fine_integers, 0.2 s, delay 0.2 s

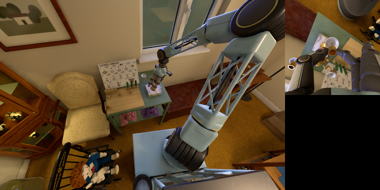R 630 -39 1056, -2 2 -100, -59 80 3, 20, tips 0 -23 175, 30 103 174, 0 20 177, -30 98 175. Base. Head -7 54. Camera 12 194 1740, 58 -7 -81, -13 -99 0
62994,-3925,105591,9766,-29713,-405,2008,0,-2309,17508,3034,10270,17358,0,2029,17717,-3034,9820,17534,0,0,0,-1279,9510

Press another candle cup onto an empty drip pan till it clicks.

62603,-4229,105012,9766,-29712,-397,542,0,-305,16734,3034,10799,16996,0,-990,16333,-3034,9813,17540,2,-1,2,-1277,9508
